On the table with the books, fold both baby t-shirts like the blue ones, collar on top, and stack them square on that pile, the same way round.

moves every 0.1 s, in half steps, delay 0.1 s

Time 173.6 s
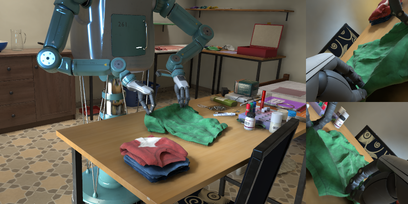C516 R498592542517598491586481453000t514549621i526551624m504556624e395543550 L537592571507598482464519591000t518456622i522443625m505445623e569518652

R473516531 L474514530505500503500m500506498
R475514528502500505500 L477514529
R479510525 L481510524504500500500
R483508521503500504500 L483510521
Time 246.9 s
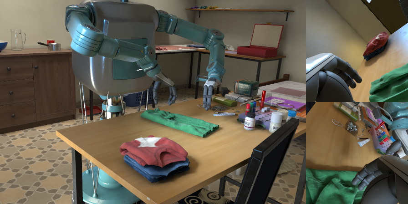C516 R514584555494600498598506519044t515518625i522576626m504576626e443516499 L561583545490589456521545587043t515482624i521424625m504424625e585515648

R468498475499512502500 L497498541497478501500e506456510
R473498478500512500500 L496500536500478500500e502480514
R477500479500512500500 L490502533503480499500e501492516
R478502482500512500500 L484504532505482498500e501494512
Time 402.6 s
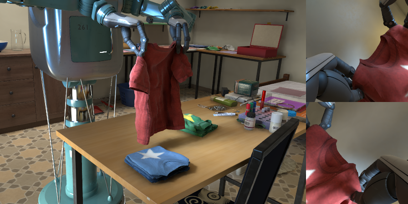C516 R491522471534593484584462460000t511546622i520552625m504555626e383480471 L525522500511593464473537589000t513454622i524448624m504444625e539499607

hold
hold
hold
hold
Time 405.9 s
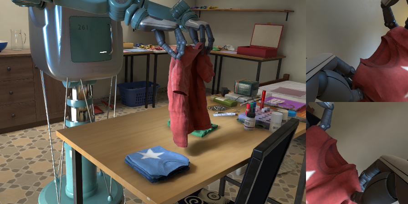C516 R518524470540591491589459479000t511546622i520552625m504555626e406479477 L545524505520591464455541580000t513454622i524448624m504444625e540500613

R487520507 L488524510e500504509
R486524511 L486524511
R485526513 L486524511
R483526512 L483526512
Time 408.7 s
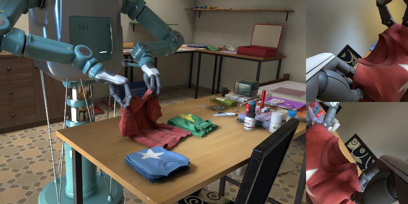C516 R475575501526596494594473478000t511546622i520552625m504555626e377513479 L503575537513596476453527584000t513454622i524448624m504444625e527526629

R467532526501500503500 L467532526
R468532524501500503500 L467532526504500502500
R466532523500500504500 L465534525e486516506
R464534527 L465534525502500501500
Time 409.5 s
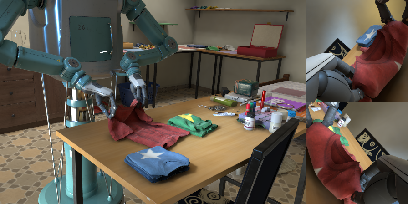C516 R461588512522597495595477478000t511546622i520552625m504555626e367522485 L488589549511597480452522585000t513454622i524448624m504444625e519534633

R475524519 L475522519
R479520516501498503500 L479520516502500501500
R483514512 L485514513
R489508508499500502500 L489508508
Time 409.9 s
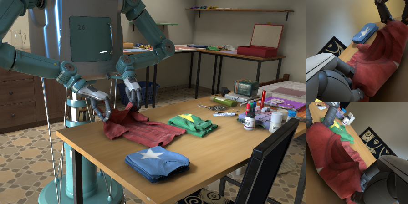C516 R456593516521598496595479478000t511546622i520552625m504556626e365523486 L483593552510598482452521585000t513454622i524448624m504444625e516537635

L496504504
R499502502
hold
R500500500
hold
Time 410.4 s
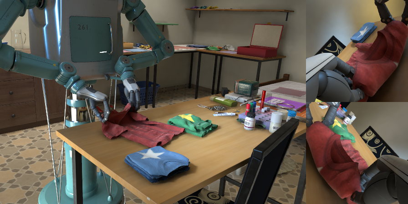C516 R455593516520598495595479478000t511546622i520552625m504556626e365524487 L483593553510598482452521585000t513454622i524448624m504444625e516537635

hold
R497502501 L497502501
R494504504501500498500 L494504504498500499500
R490508506500500496500 L490508506496500498500
R487512509498500495500 L488512510495500497500
R484516510499500493500 L487516513495500497500e491506504
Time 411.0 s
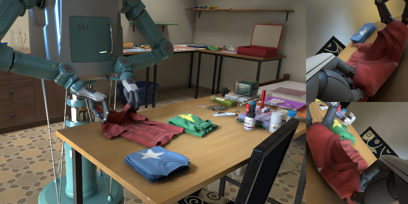C516 R454594517522597495595477478000t511546622i520552625m504555626e363525488 L481594553511597480452523585000t513454622i524448624m504444625e514538636

R483516512497500492500 L484516514493500496500
R482518513497500492500 L482516513493500496500
R482518513497500492500 L481518515493500496500
R483516512499500493500 L484516514493500496500
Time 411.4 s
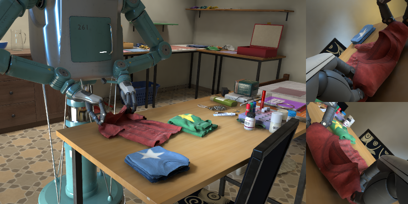C516 R451598519528596494593472478000t511546622i520552625m504555626e358528492 L478598556514596475453528584000t513454622i524448624m504444625e512540638

R484512510499500493500 L486514511495500497500
R487510507 L489510508496500498500
R491508504499500497500 L493506505
hold
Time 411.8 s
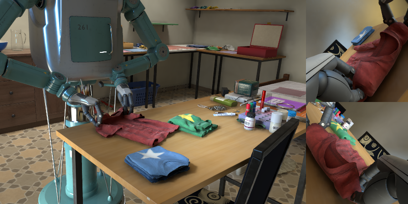C516 R448600521531595493592468478000t511546622i520552625m504555626e355530495 L476600558515595472454532583000t513454622i524448624m504444625e509541639

Rt507523489 Lt506477488i495516492
R499498502t506516493i500487494m500492495 L499500502t505484493i496512495m501507497
Rt505502499i501497498m500497498 Lt503498499i497503498m501502499
R497498501501498503500t504488502i501507500m500504499 L499498502t502511502i497493500m500496500
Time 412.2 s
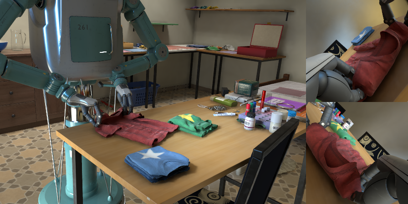C516 R447600522532594493592467479000t511546622i521552625m504556626e355530495 L475600559515595472454532583000t513455622i524448625m504444625e509541639

R497498501t504490503i500505501m501501500 L499498502502502501500i498495501m500499500
Rt505484503i499510501m501507500 L499498502t504516502i498489501m500493500
R499498502499500502500t502493501i500505500m500503500 L499496502t501507501i499495500m500497500
R497496501t500491500i500508500m500508500 L499496502502502501500t500508500i500492500m500492500
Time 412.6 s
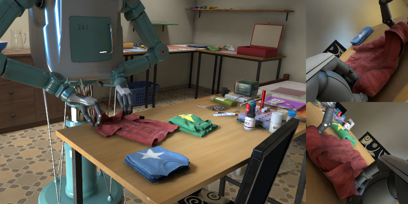C516 R447600522531595493593469479012t516533625i521560625m504560625e355529494 L475600559515595472454531583014t515468624i521439625m504439625e510541640

R497496501501498503500t499499500i500501500m500502500 L499496502t500501500i500498500m500497500
R498496499t499495500i500506500m500506500 L499496502502500501500t500506500i500494500m500493500
R498496499501498503500t500498500i500502500m500502500 L498496504502500501500t500502500i500498500m500497500
R495494497t500493500i500507500m500507500 L502494505504502502500t500506500i500494500m500494500
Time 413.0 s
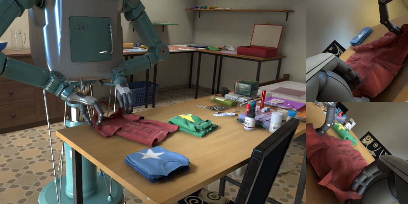C516 R447599522529595494593470480023t515528624i521565625m504566625e355528493 L475599559514595473455530584024t515473624i521433625m504433625e510541640

R493492492500498504500t500498500i500502500m500502500 L504492509504502502500t500503500i500498500m500498500
R489490486502498505500t500494500i500506500m500506500e498478481 L509490513504502502500t500506500i500494500m500495500
R488488483502496505500t500498500i500502500m500502500 L512488517505504503500t500503500i500497500m500498500
R485486481502496505500t500494500i500506500m500506500 L515486519505504503500t500506500i500494500m500495500
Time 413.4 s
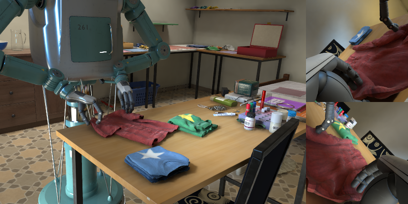C516 R445597520526596495594473481033t515523624i521571625m504571625e354524490 L476597562512596476455527585034t515478624i521428625m504428625e513538642

R484484479501496507500t500498500i500502500m500502500 L517484520505504503500t500503500i500498500m500498500
R486484479501496507500t500495500i500505500m500504500 L517484520507504504500t500504500i500497500m500496500
R490482479501496507500i500503500m500503500 L518482518507504504500i500498500e527472509
R494476481501496507500 L521476513507506504500
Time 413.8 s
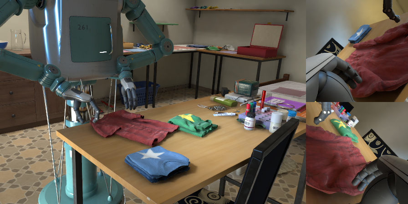C516 R441594516522598496596478484042t515519624i521575625m504575625e352518487 L479594566509598480458522588042t515482624i521425625m504424625e518533646

R499470479503494508500 L522470509507506504500
R504462475502494510500 L525462504508506502500
R507456472502494510500 L529458501508506502500
R508456470500494509500 L530456497507504504500
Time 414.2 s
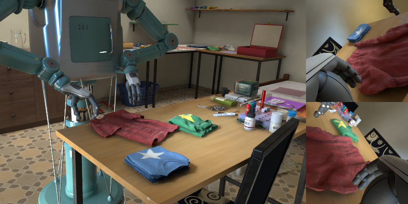C516 R441588512517599498598483487045t515517624i521577625m504577625e352512483 L483588568507599484461517590045t515483624i521423625m504423625e522527647

R508460475501494507500 L528460498507504504500
R508468479502496505500 L521468497505504503500
R505478485500498504500 L513478497504504502500
R504488493 L507488499
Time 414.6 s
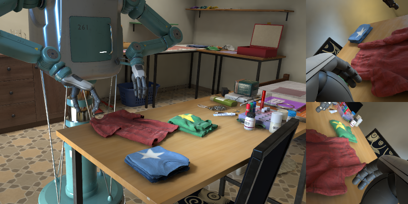C516 R443579506511599499599489491045t515517624i521577625m504577625e354503479 L489580568504599489464511592045t515483624i521423625m504423625e528519648

hold
R500500500 L500500500
hold
hold
R503500504500496500500 L504500496500504500500
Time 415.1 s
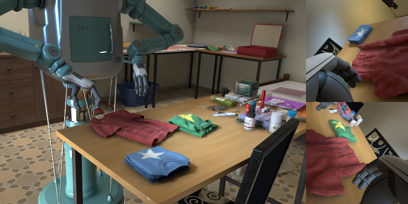C516 R443579506511599499599489491045t515517624i521577625m504577625e354503479 L489579568504599490464511593045t515483624i521423625m504423625e529519648

R507500508501492503500 L510500489502508501500
R515500514501488503500e528492489 L519502480502516501500
R521500520501482503500 L528504471503522499500
R527500527500478504500 L533504465503528499500
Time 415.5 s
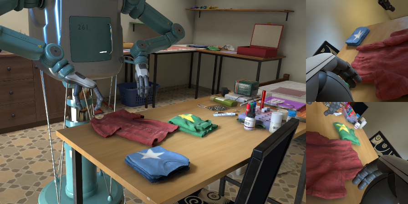C516 R445578508509600500600491498045t515517624i521577625m504577625e357502478 L492579565503600491472510596045t515483624i521423625m504423625e530517648

R530500530499474506500 L536504460502532501500e527464478
R536500536499470506500 L539504457502536501500
R537500538500468504500 L542504456504538502500
R538500541499468506500 L539504457504536502500
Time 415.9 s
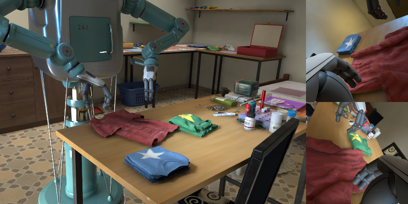C516 R452579516505600501598495521045t515517624i521577625m504577625e372500474 L501580555500600493500507600045t515483624i521423625m504423625e536508642

R538500541499468506500 L537504458503534499500
R538500541497470505500 L531504464503530499500
R536500540497472505500e588468504 L527504469503526499500
R534500539497472505500 L521508475502524501500
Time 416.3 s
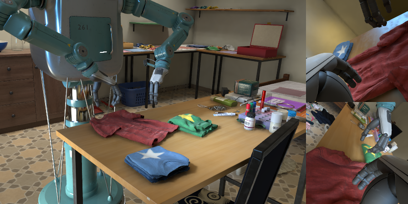C516 R460579524500600500591500542045t515517624i521577625m504577625e390494474 L508581547499600495522505597045t515483624i521423625m504423625e540501632

R536500540497472505500 L517512479502522501500
R538502546497472505500 L514516480503520499500
R539504551497472505500 L511518479503520499500
R539506551496470504500 L511522479503518499500
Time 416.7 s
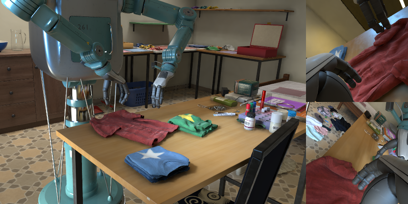C516 R467579532497600498582504557045t515517624i521577625m504577625e405489477 L511584544498600496535504594045t515483624i521423625m504423625e542497624

R541506552495470506500e595470552 L511524479503518499500e497476434
R540508554495470506500e582482555 L511524479504518497500e493498452
R538510553496472504500e569496555 L508524479504516497500
R534510548496474504500e551510546 L504526482503516499500
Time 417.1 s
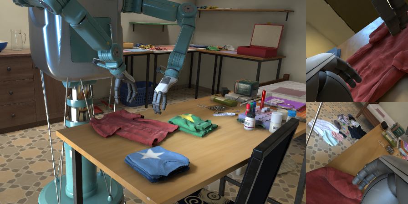C516 R476581544494600493565510575045t515517624i521577625m504577625e428483490 L513589538499600499548501588045t515483624i521423625m504423625e541494611

R530510546496476504500e535528538 L504524484500514500500
R526510542496478503500e523540530 L504520487501512498500
R524512537497482501500e513546522 L504516488501510498500
R519516530497484501500e508550520 L501514494
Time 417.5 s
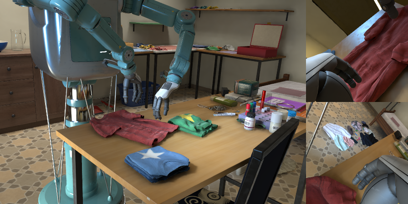C516 R481583552493599489554513583045t515517624i521577625m504577625e433488496 L514593536500600500555500584045t515483624i521423625m504423625e539501610

R516518526497486501500e505550521 L500508496500504500500
R514522525497486501500e504550522
R514526525497488501500e503550526
R513526520497490501500e501548525
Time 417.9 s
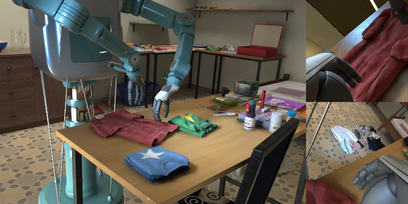C516 R485588559493599486544516589045t515517624i521577625m504577625e434501502 L514595535500600500557500582045t515483624i521423625m504423625e538503609

R512524517497490501500e499544524
R507518513e497534519 L500502500
R504512509498496499500e496522512
hold
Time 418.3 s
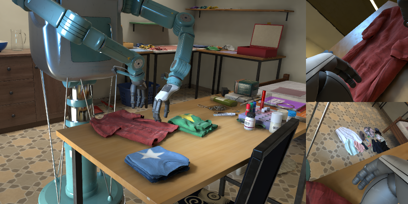C516 R487592561493598484539517590045t515517624i521577625m504577625e434508506 L514595535500600500557500582045t515483624i521423625m504423625e538503609

hold
hold
hold
R500506500 L500504500
R500514500e491520504 L500510500
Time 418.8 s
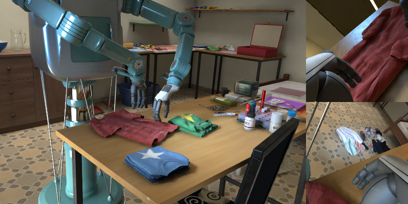C516 R487592561493598484539517591045t515517624i521577625m504577625e434509506 L514595535500600500557500582045t515483624i521423625m504423625e538504609

R498522499e486534506 L500516500
R499528497e484540510 L500522500
R499532497e482540513 L500524500
R499532497e484538514 L500524500
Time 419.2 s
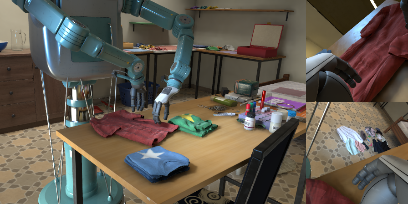C516 R487597561493598484539517591045t515517624i521577625m504577625e431517508 L514599535500600500557500582045t515483624i521423625m504423625e536507609

R499526497e487530513 L500518500
R499518497t500502500i500498500m500498500e488522510 L500512500t500498500i500502500m500502500
Rt501505500i500497500e491514504 L500506500t500496500m500501500
R498502499t500503500i500498500m500498500 L498502499t500498500m500502500
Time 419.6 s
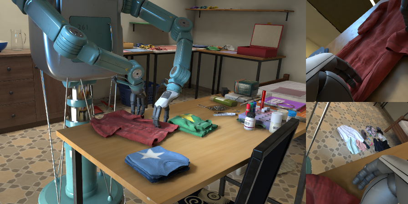C516 R486602561493598484539518591044t515518624i521576625m504576625e428522510 L514602535500600500557500582043t515482624i521424625m504424625e535509608

R499502497497500501500t500503500i500498500e496508503 Lt500497500i500502500
Rt500508498i500494499m500496499e495510506 L499500497t501490498i500507499m500504499
R497502496496500503500t501515497i500490498m500494499 L499500497t500497500i500503500m500504500
R498502495495500502500t501517496i500489498m500493498e497508505 L499500497t500495500i500503500m500502500
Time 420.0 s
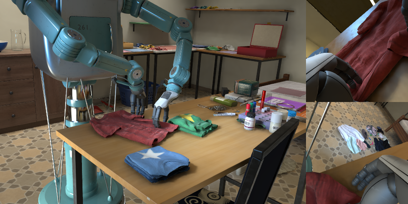C516 R486602560493598483538519590033t515524624i521571625m504573625e427523511 L514602535500600500557500582032t516475623i521429625m504427625e535509608

R499500497495500502500t502518495i499488497m500493498e496510507 L498500499t499502501i500500501
R498500499495500502500t501512497m500494499e496510507 L498500499t500498500i500503500m500504500
R499500497495500502500m500495500e499506506 L497500496t500493499i500505499m500503500
R499500497495500502500t500502500i500497500m500496500e499506506 Lt501482495i500512497m500507498
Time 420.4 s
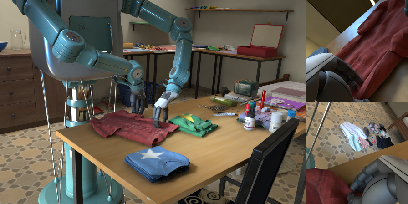C516 R486602559491597479538523590004t517543619i520558622m504565623e427525512 L513602534500600500557500582029t515475624i521431625m504430625e535509607

R499500497t500500501i500498501e497508505 Lt503472490i500518494m500509497
R499500497497500501500m500498500e496508504 L498500499t503476491i499516495m500509497
Rm500498500e496510504 Li499510497m500507499
R499500497i500498500 L499500497t501488495i499510497m501505499
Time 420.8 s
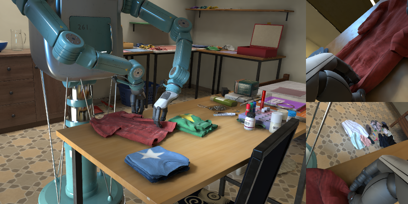C516 R485602559490597477538525589002t517543620i520558623m504562623e426526513 L513602534500600500557500582000t517456619i521442622m504438622e535509607

R497502496t499501500m500498500e492510503 L499500497i500511497
R498500495t500503499i500496499m500498500e491510504 Lt501489496m500503500
Rt500508498i500493498m500496500e494508504 L498500499
R497502496t501512496i500491497m500495499 L498500499t501488496i499512496m500503500
